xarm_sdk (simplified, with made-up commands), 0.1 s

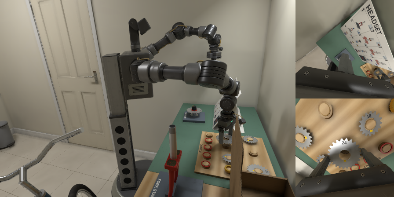R 506 -370 832, 0 0 -100, -78 -63 0, 98. L 631 139 1124, 0 0 -100, 30 -95 0, 0. Base. Camera 79 -1183 1390, 2 94 -33, 100 -5 -8
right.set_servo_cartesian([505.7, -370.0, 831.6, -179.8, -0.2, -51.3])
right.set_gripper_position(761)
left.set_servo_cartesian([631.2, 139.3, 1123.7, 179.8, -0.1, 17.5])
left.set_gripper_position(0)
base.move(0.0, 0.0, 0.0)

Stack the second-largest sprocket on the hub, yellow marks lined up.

right.set_servo_cartesian([502.1, -340.3, 876.3, -180.4, -0.2, -47.5])
right.set_gripper_position(677)
left.set_servo_cartesian([630.8, 139.8, 1123.9, 179.8, -0.2, 17.5])
